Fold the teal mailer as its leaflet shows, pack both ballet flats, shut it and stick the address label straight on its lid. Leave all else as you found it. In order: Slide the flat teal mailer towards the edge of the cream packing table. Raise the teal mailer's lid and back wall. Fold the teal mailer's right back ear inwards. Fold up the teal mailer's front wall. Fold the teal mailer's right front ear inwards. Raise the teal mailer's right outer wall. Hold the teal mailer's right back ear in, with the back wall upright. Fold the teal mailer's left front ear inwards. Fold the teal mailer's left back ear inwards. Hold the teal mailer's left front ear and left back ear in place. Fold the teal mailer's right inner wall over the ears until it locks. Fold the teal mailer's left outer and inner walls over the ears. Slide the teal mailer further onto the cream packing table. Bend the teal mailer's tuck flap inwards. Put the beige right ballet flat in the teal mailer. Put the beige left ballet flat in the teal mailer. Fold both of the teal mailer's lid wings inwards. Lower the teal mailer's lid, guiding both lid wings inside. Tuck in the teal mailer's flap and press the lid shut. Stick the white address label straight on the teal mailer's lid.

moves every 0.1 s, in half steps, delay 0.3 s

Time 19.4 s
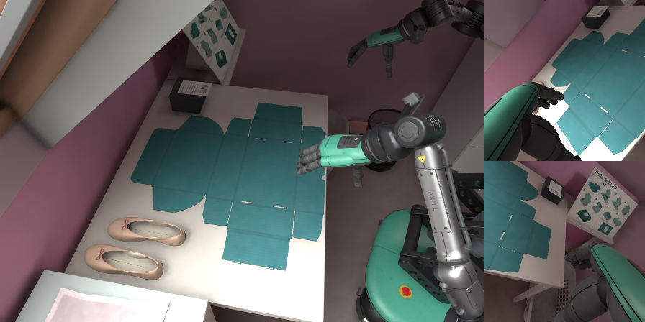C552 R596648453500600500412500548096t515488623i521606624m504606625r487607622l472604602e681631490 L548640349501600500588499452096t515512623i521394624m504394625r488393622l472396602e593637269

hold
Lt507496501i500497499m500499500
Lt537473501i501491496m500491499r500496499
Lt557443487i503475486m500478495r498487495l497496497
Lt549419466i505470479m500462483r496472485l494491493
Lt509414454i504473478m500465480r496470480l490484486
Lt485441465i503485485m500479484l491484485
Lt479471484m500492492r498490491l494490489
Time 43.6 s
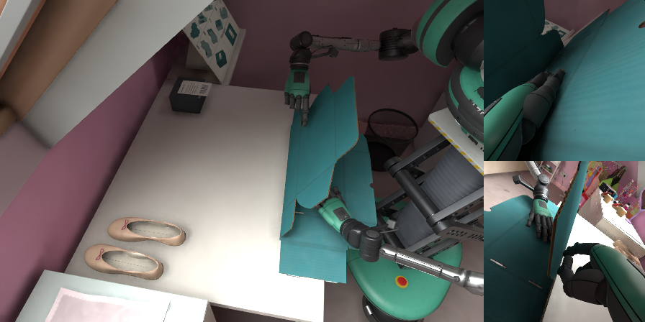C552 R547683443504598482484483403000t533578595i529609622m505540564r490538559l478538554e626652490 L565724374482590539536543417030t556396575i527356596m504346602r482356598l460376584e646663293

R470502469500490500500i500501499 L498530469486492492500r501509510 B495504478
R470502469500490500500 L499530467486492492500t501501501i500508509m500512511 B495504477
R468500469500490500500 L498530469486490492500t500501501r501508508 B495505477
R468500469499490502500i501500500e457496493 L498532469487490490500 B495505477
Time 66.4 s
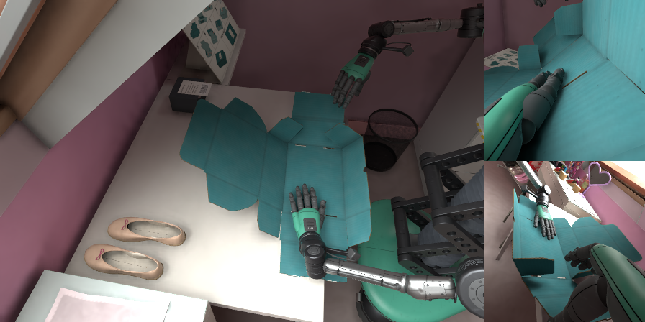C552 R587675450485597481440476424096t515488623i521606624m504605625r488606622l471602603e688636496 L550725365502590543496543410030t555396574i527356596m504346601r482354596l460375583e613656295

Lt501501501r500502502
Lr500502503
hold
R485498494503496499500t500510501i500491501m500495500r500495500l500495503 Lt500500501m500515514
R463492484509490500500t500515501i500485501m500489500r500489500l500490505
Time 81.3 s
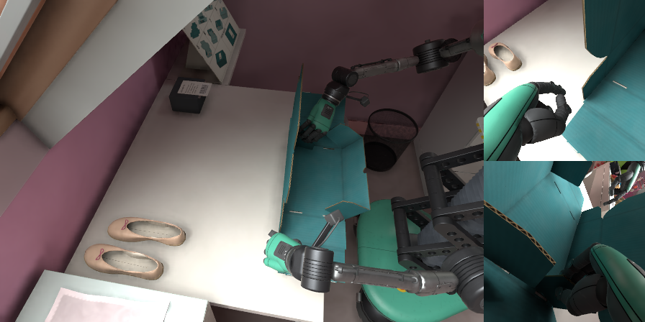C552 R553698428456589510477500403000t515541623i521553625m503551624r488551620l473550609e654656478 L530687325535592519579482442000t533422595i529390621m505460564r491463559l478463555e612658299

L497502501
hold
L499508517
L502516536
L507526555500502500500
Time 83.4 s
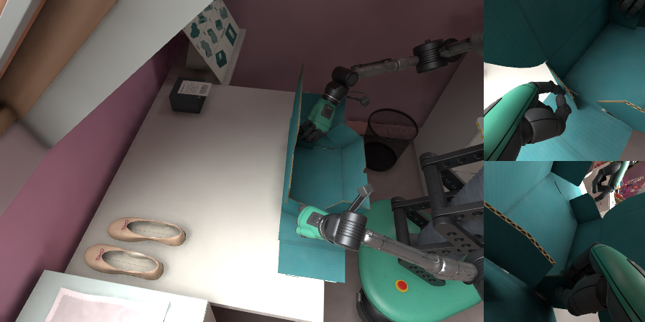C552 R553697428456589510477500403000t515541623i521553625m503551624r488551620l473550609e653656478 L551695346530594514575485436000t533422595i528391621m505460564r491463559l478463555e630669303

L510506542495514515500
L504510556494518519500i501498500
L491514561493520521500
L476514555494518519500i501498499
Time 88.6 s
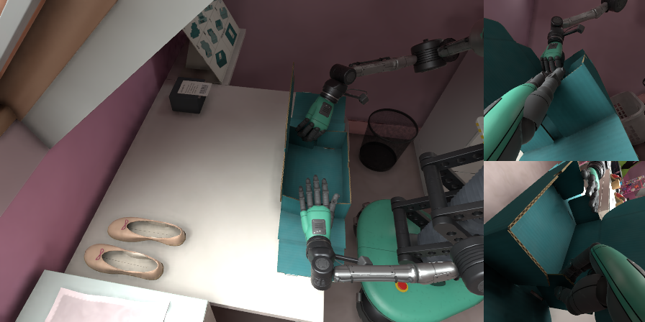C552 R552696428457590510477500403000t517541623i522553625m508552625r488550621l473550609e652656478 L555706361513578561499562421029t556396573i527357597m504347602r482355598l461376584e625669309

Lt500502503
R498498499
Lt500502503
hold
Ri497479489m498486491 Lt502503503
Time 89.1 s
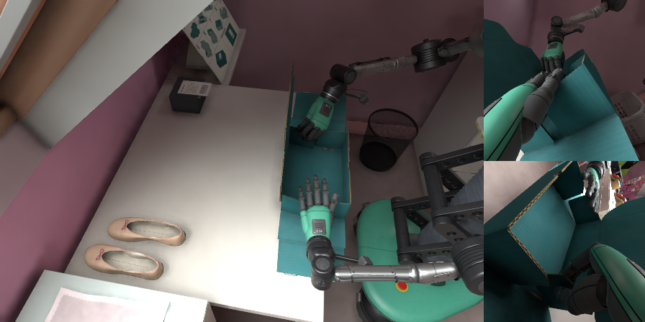C552 R552696428457590510477500403000t517541623i522553625m508552625r489550621l473550609e652656478 L555706361512578561499562421028t554395574i527357597m504347602r482355598l460377585e626669309

Lt503503503l499502502
Rm499488492
Rt501518492i498489495m501494496r500499499 Lt502502503
R500500500t501500500i499500500m502499500r500501500 Lt503503503l499502502
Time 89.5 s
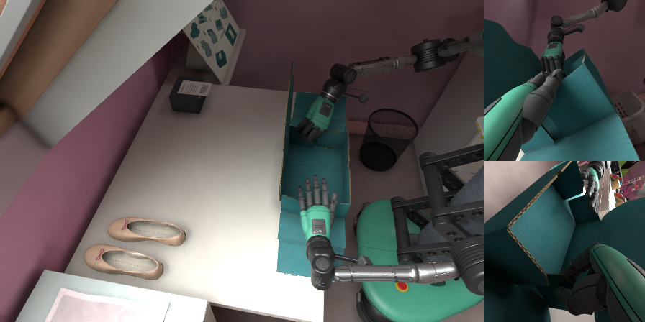C552 R552696428457590510477500403000t517541623i522553625m506552625r489550621l473550609e652656478 L555706362512578561499562421028t553395574i527357597m504347602r482355598l460377585e625669309

Rt500499500i500501500m503501501l500501500 Lt504503502
Rt500499500i500501500m502502500r500502500l500502500 L502514501t504503503l499501501
R498500499t500499500i500502500m501502500r500502500l500503500
Rt500498500i500503500m500503500r500503500l500504500 Lt504503503
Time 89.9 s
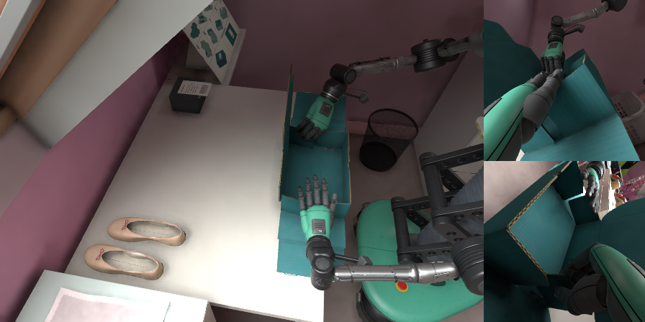C552 R552696428457590510477500403000t516541623i522554625m503552624r488550620l473550609e652656478 L555706362512578561500562421028t554395575i527357597m504347602r482355598l460378585e625669309

Rt499491500i500509500m500509500r500511501l500510500 Lt503504503
Rt499485500i500513499m499515500r500514501l500515500 Lt504504503
Rt499482501i499516500m499518501r500517501l499518500
Rt499482501i499517500m499518501r499517500l500520500 Lt501502503l499501502
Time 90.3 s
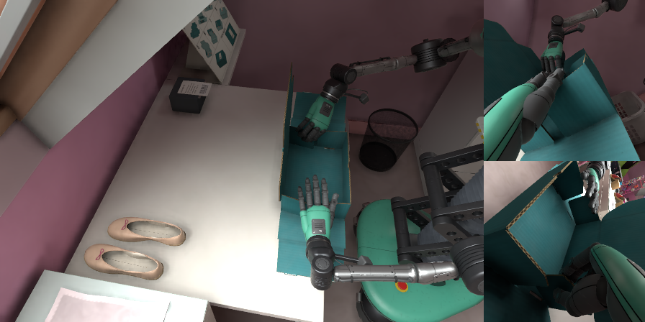C552 R552695428457590510477500403003t517537624i522557626m506555625r488553620l473553609e652656478 L555706362512578561500562421029t556396574i527357597m504347602r482355598l460378585e625669309

Rt499482500i500518500m499518500r499519500l499521500 Lt500501503
Rt500482500i500518500m499518500r499520500l501517499 Lt502502502
Rt500482500i500517500m500518500r500519500l501513496 Ll499501501
Rt500483499i500515500m500517500r500517500l500514494 Lt503503502
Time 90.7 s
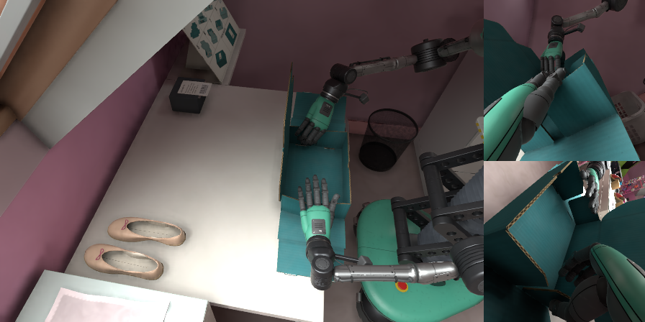C552 R552695428457590510477500403042t515518624i521575626m505575626r488573622l472575610e652656478 L555706362512578561500562421030t558397575i527357597m504347602r482355598l460377585e625669309

Rt500487498i500510499m500514499r500514500l500511495 Lt502503502
Ri500507498l499510495 Lt502503502
Lt501503502l499502502
Rt500499500m500501500r500501500 Lt503503502
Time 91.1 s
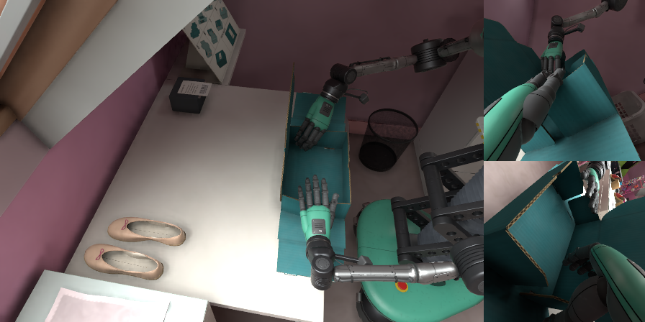C552 R552695428457590510477500403089t515495624i521598626m504598626r487598622l473595607e652656478 L555706362512578561499562421029t556396574i527357597m504347602r482355598l460376584e625669309

Lt503502502l499502503
Lt505502502l499502503
Lt503501502
Ll499504504
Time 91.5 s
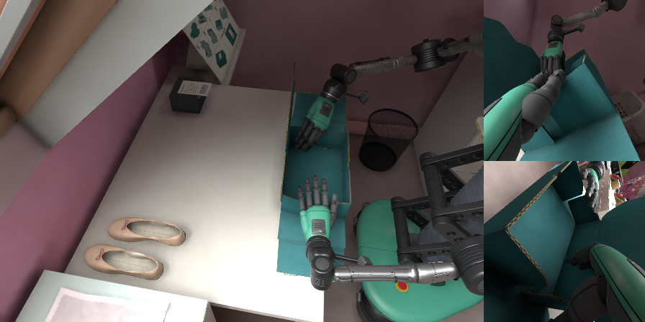C552 R552695428457590510477500403096t515487623i521601626m504606625r487606622l472604602e652656478 L555706362512578561500562421030t554397574i527357597m504347602r482355598l460377585e625669309

R503486499 Ll499505505
R510462498 Lt502502501
R518438503499500497500 Lt502502501l498501500
R524424510498500495500 Ll498500499
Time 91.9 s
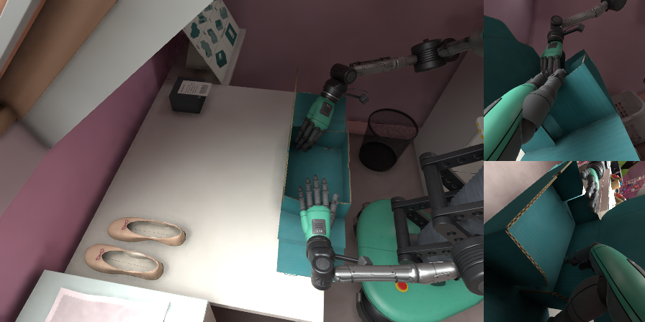C552 R552695428457590510477500403096t515488623i521601626m504606625r487606622l472604602e652656478 L555706361512578561499562421030t556397575i527357597m504347602r482355598l460377585e626669309

R531426535494500484500 Lt502501502l498499499
R536440572487502468500 Lt503502502l499501501
R540450600483502458500 Lt502502502l499501501
R540454609480502455500 Ll499501501
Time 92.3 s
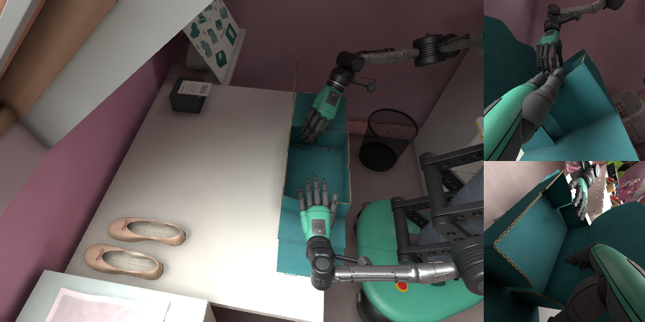C552 R556683429459591510477500403096t515488623i521601626m504606625r487606622l472604602e653652482 L555706362512578561500562421029t555396574i527357597m504347602r482355598l460379586e625669309

R536466614482502462500
R532488618484500471500 Ll500501502
R526512622487498484500 Ll500501502
R519530622489498495500
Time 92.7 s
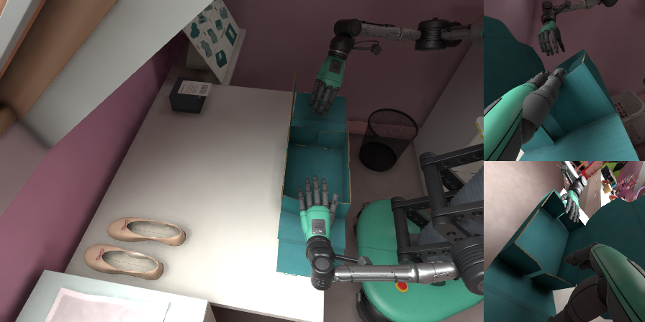C552 R566671447484599499475495403096t515488623i521601626m504606625r487606622l472604602e654643490 L555706362512578561500562421029t556396574i527357597m504347602r482355598l460378585e625669309

R516544618489496500500 Lt502502502l499501501
R516556609491496500500
R512574577493496501500
R507596534494494499500
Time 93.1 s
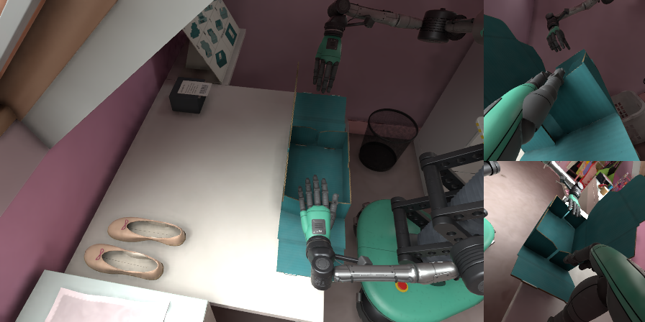C552 R573672473496599488475488404096t515488623i521601626m504606625r487606622l472604602e657639494 L555706362512578561499562421029t555396574i527357597m504347602r482355598l460376584e625669309

R503598503496494500500 Lt503502502l499502502
R501580494
R501554494500498500500 Lt501502502l499502502
R499524497
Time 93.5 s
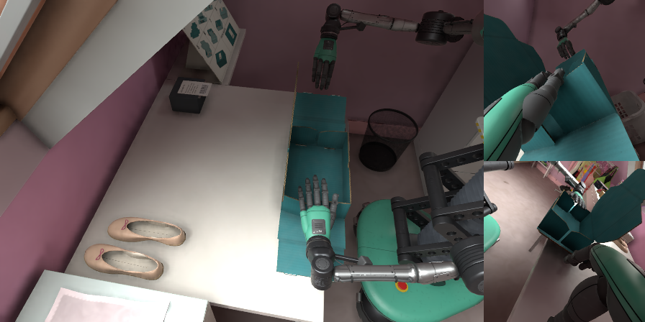C552 R576688489496598481479480404096t515488623i521601626m504606625r487606622l472604602e655641492 L555706362512578561500562421029t555396574i527357597m504347602r482355598l460376584e625669309

Lt500501502
hold
Lt500501502
R496498489497500501500
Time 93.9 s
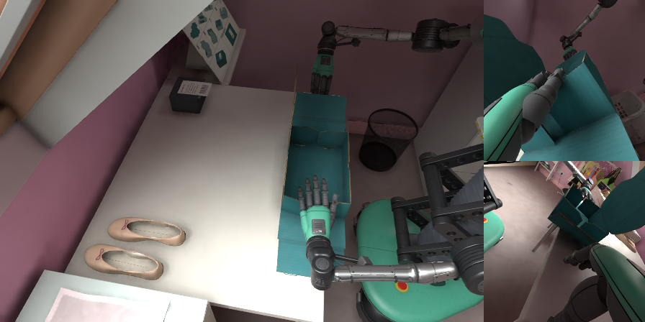C552 R576700488496598479481479404096t515488623i521601626m504606625r487606622l472604602e652644489 L555706362512578561500562421029t555396574i527357597m504347602r482355598l460377585e625669309

R494496469493498501500 Lt499501502
R488492451486498503500 Lt498501502
R480486439479496504500
R479478437472496503500
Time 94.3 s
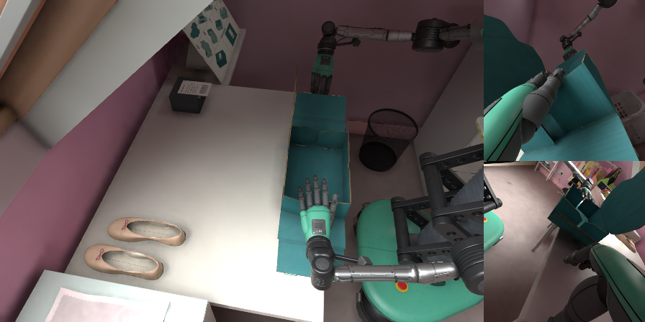C552 R576699487496598479481478404096t515488623i521601626m504606625r487606622l472604602e652644488 L555706362512578561500562421029t555396574i527357597m504347602r482355598l460377585e625669309

R481470437467498505500 Lt500501503l499502502
R486466442467500505500
R490464443467500505500e501514487 Lt497501502
R489464441470500504500 Lt497501502
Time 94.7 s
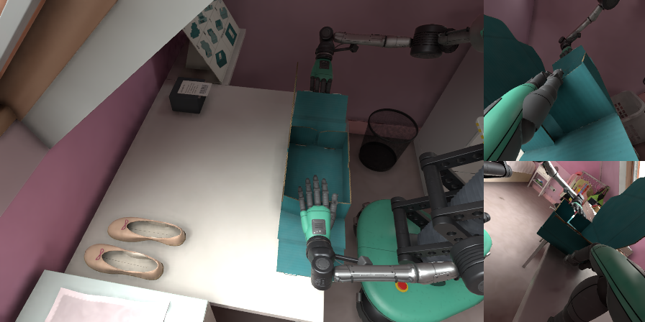C552 R572696474494593464484464408096t515488623i521601626m504606625r487606622l472604602e651648485 L555706362512578561499562421029t553396574i527357597m504347602r482355598l460377585e625669309

R488468438472500505500 Lt498501502
R487474435472500503500 Lt497500503
R487482434477500503500
R487490434481500503500m500501500 Lt497500502l499500501
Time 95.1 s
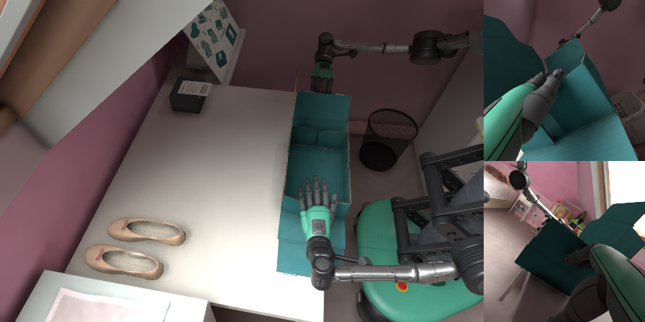C552 R570689462491583445486445418096t515488623i521601626m504606625r487606622l472604602e650651482 L555706361512578561499562421028t553395574i527357597m504347602r482355598l460378586e625669309

R487496434484500502500 Lt498501502
R487502435488500502500m500502500 Lt498501502l500501501
R488512438493500501500 Lt500501502l500503503
R490518443 Ll500504505
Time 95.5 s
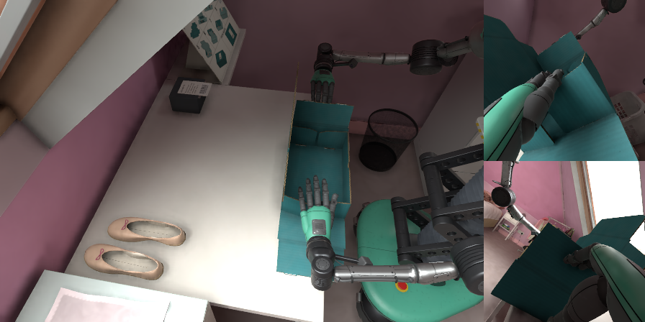C552 R567683446488570430488429431096t515488623i521601626m504605625r487606622l472604602e650657476 L555706361512578561499562421028t553395575i527357597m504347602r482355598l460377585e625669309

R491520450502500501500m500503500 Lt501501501l498500500
R492516464504500500500 Lt500501500
R495510482i500505498 Ll498500499
Ri500506498 Lt502502501l499503503
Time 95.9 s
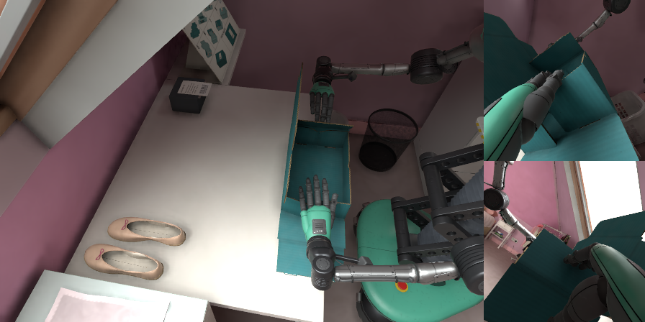C552 R565685432488566426488425435096t515488623i521601626m504605625r487606622l472604602e650661470 L555706362511578562499562422029t553396576i527357597m504347602r482355598l461378587e626669309

Ri500507498m500499500 Ll499504503
Ri500506498 Lt504501501l498501499
Rm500498500 Ll498500498
R497504497503500499500t500505501i500494501m500493500r500495500l500496502 Lt500500501l498499497
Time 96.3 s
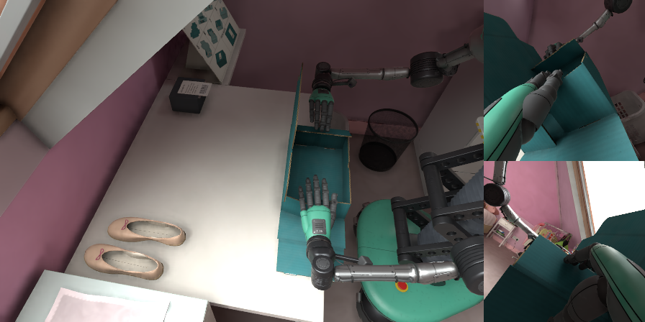C552 R564687428488567427489426434096t515488623i521602625m504608625r487606622l472604602e649662468 L555706362511578561499562421028t552396574i527357597m504347602r482355598l461377586e626669309

R497506492507500499500t500511501i500487502m500487500r500489500l500492504 Lt499501500l498500497
R496510489510500498500t500512501i500486501m500487500r500489500l500493504e502496510
R498512490512500497500t500513500i500486500m500487500r500489500l500495502
R498510490514500497500t500512500i500487500m500487500r500489500l501494503 Lt501501502l499501499
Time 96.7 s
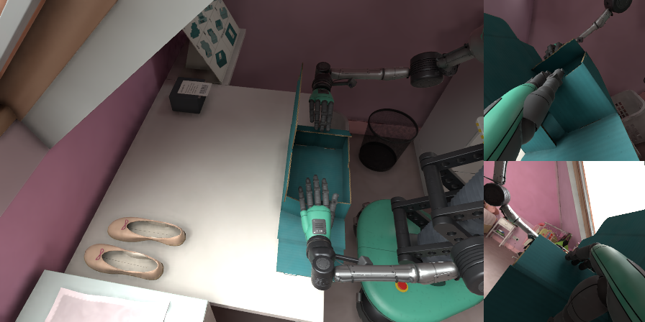C552 R564687428488567427489426434096t515489623i521606624m504607625r487605622l472603603e649662468 L555706362511578561499562421029t554396575i527357597m504347602r482355598l461377586e626669309

R499510493514500497500t500512500i500486501m500487501r500489500l501493503 Lt501501503l500500499
R499510493514500497500t499500500i500486500m500488500r500489500l500489502 Lt499501503
R500510491516500498500t500502500i500499500m500500501r500496500 Lt496501503l500499500
R498514490519500497500t501510500i500500499m500502500 Ll501500501
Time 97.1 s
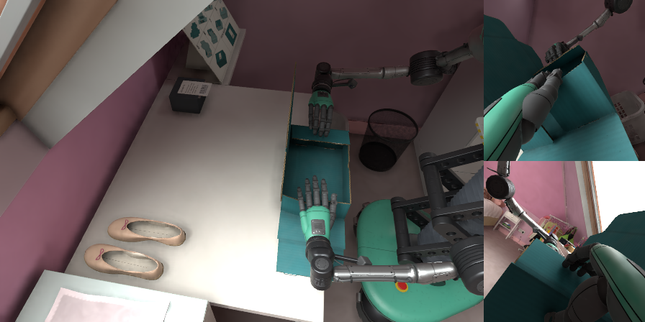C552 R564689426489573433488432428071t515504624i521589625m504592625r487590622l472595607e650661470 L555707362513578561500562421028t552395573i527357597m504347602r482355598l459378583e625669309

R499516493519500495500i500501500 Lt497501504
R498516490519500495500t501510500i500498500m500498499r500499500l500499500 Lt499501504l501500502
R498516488521500496500t501507500i500496500 Lt498501503l501500502
R498518488521500496500 Lt499502503
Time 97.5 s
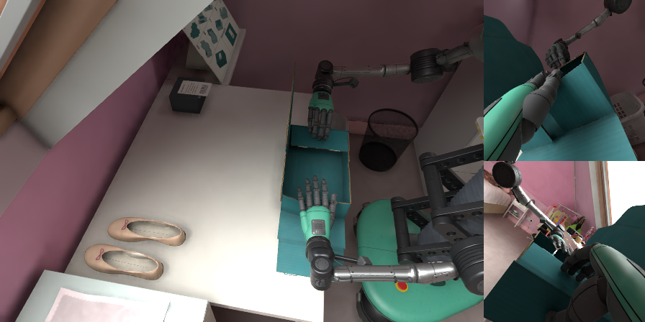C552 R564691425490581442486442420063t514507624i521583625m504587626r487581622l472583609e650660471 L555707362513578561500562421028t550395573i527357597m504347602r482355598l459377583e625669309

R498522490521500496500r500498499 Lt500502502
R499520493519500495500 Lt499501503l500501502
R500520496519500495500 Lt498501503
R501520498519500495500r500501500 Ll499502502
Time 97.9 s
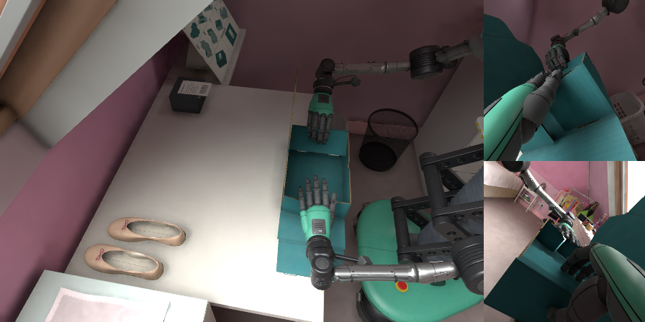C552 R563693425492589456485455412058t515510624i521581625m504585625r487581622l472583609e649659473 L555707362513578561500562421028t551395574i527357597m504347602r482355598l460376584e625669309

R500520500519500495500t501508500i500496501m500497501r500500501l500497500 Lt500502502l499502502
R498518504519500497500i500495500m500497500l500496500 Lt499501502
R499514506517500496500i500494500m500497500r500499500 Lt501502502
R501514507516500498500t500505500i500494500m500497500r500499500l500497500 Lt500501502
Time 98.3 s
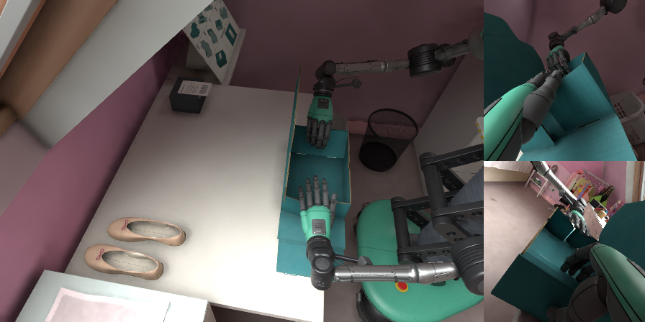C552 R564697425495595470483469406056t515512624i521581625m504585625r487579621l472583609e648657474 L555706362513578561500562421028t551395575i527357597m504347602r482355598l461377585e625669309

R501514507514500497500i500494500m500497500l500497500
R499510506512500498500t500505499m500497500r500499500l500496500
Rt500505499i500495500m500497500l500496500
Rt500505499i500495500m500496500r500499500
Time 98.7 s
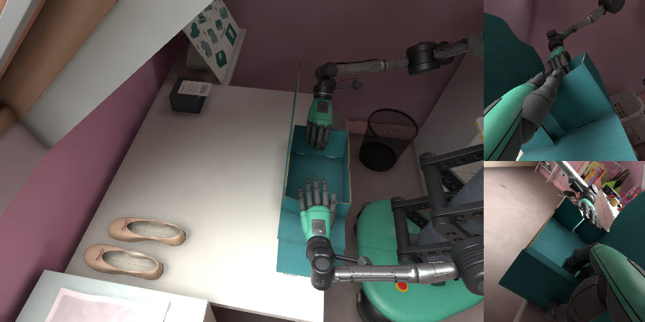C552 R564699426497598481483480403047t516518624i521578625m504582625r487579622l472579609e647656475 L555706362513578561500562421028t551395574i527357597m504347602r482355598l460377585e625669309

R499502502501500498500t499496501i500501500r500497500l500503500
Rt499494501r500498500
R498502499
R498500499t500498500 L498500499500500500500
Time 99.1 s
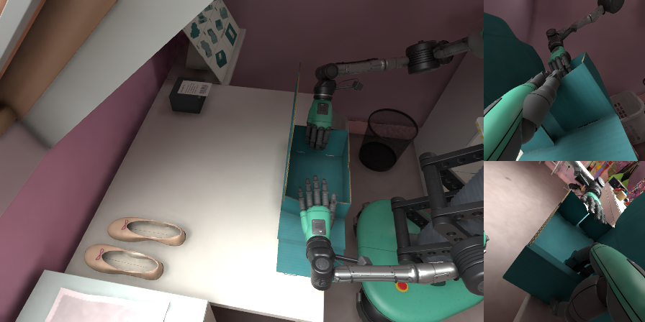C552 R564701427497599487483487402036t516524623i521574625m504577625r487578622l472574609e646655475 L555706362513578561500562421028t551395574i527357597m504347602r482355598l460377585e625669309

hold
R499500502
Ri500499500
hold
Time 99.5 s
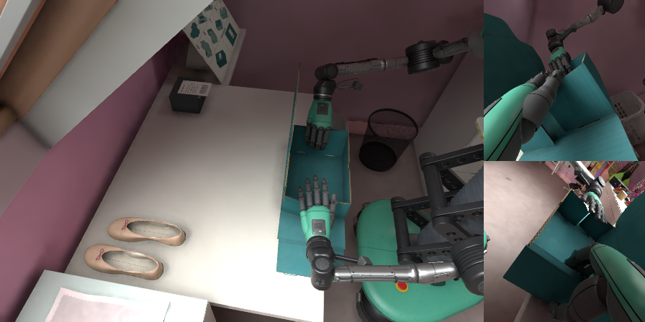C552 R564701427498599487483487402042t515519624i521576625m504576625r487576622l472577609e646655475 L555706361512578561499562421028t551395575i527357597m504347602r482355598l460378586e625669309

Rt500501500i499500500r500499500l500498500 Lt499500500
R499502502t500505500m499500500r500495500l500494500
R499504502504500500500i500499500r500495500 Ll500499500
R499504502507500499500t500504500i501500500r500499500l500495500
R501504503507500499500t500504500m501500500r500501500l500495500
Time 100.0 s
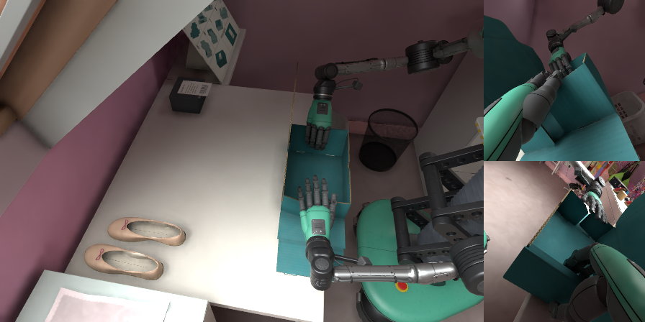C552 R564701427498599487483487402042t515519624i521577625m504576625r487575622l472576609e646655475 L555706361512578562499562422028t551395575i527357597m504347602r482355598l460378586e625669309

R500504504507500499500m501500500l500495500
R500504504509500500500t500504500l501495500 L502504501l500501501
R500502504509500500500t500504500l501500500
R501500507508500497500 Lt500499500
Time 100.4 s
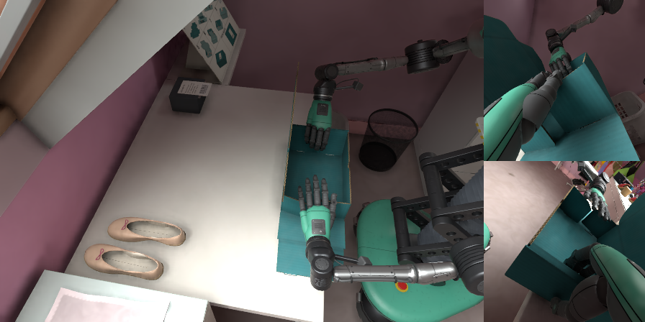C552 R564701428499600492483492402037t515525624i521577625m504576625r487575622l472569609e646655476 L555706361512578562499562422028t551395575i527357597m504347602r482355598l460376585e625669309

R501498507507500499500t500503500 Ll500500499
R500498504505500498500t500503500 Ll499500500
R501498503503500499500t500503500 Lt498500500
Rt500503500 Lt501501500l500501501
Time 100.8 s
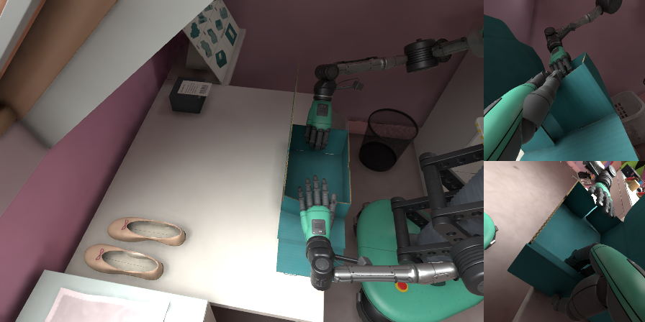C552 R564702429500600498483498401033t515529624i521577625m504577625r487575622l473569609e645654476 L555706361512578561499562422028t552395574i527357597m504347602r482355598l460377585e625669309

L500502500t500501500l501501501
Rt500502499i499498500r500499500l500504500
Rt502523491i499486498m500493498r500496499 Lt502501501
Rt505540478i499475494m500487496r501493498 Lt502501501
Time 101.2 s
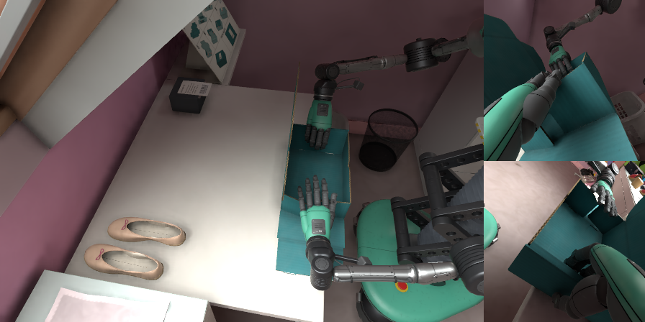C552 R564701430500600500483500401031t515532624i521577625m504577625r487575622l473569609e645654476 L555706362512578561499562422027t551394574i527357597m504347602r482355598l459377585e625669309

Rt507546470i499472491m500485496r501492498l500499500 Lt501501501
Rt505532478i499478491m500491497r500494499l500498500 Lt499500501l500501501
Rt505530480i500475490m500489497r500495500l500497500
Ri500474490l500497500
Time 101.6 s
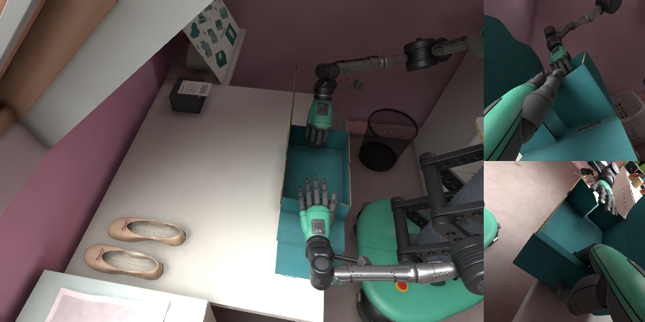C552 R564701430500600500483500401004t516549618i521567624m504568623r488570620l473573609e645654476 L555706362512578561499562422028t553395574i527357597m504347602r482355598l460377585e625669309

Rt506531479m501489497r500495499l500497500
Rt505533478i498474489m501488496r500494499l500497500 Ll499501501
Ri500473489l500497500
hold
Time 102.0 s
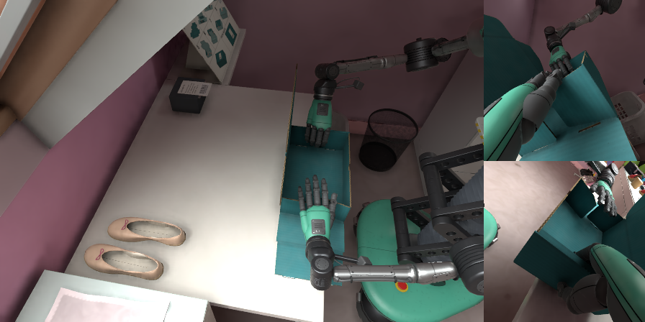C552 R564701430500600500483500401003t516548619i521566624m504567623r488567621l473570609e645654476 L555706362512578562499562422028t552395574i527357597m504347602r482355598l461378585e625669309

Rt507534476r501494498l500497499
hold
Rt506534477m500488495r501493498l500499500 Lt499501501
hold
Ll501500501
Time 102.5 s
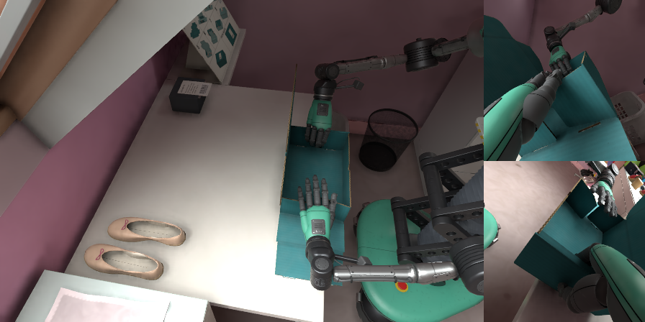C552 R564701430500600500484500401003t515548620i518565624m505566624r487566621l473566609e645654476 L555706362512578562499562422028t552395574i527357597m504347602r482355598l460378586e625669309

hold
Rt506533477l499500500 Lt502501501l501500501
Lt501500501l500501501
Lt502501501l500502502
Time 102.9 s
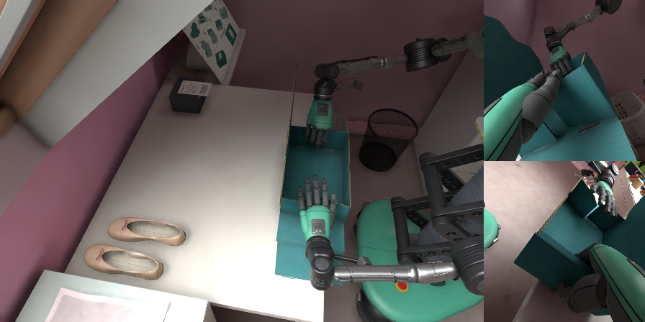C552 R564701430500600500484500401003t515548620i518565624m504566624r488566621l473566609e644654476 L555706362512578562499562422028t551395574i527357597m504347602r482355598l460378585e625669309

Lt499500501l500504504
Lt499500500l499500499
Rt505528483i503478492m500489496r500494498 Ll498498497
R500504500499502497500t503522488i503482494m500491496r500495498
